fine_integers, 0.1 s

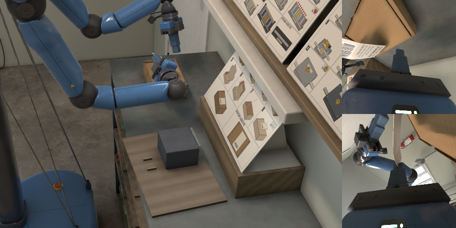R 517 -8 158, -10 99 1, -46 -3 -89, 0. L 621 99 129, 15 -34 -93, 77 63 -11, 0. Base. Camera 160 -1668 1124, 20 79 -59, 97 -22 3
51666,-826,15823,-15464,2959,4605,2,62066,9871,12859,11838,25811,-3600,0,0,0,0

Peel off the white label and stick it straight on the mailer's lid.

52069,-1482,13911,-14495,3097,4259,0,62095,9885,12833,11837,25813,-3605,0,16,3,2
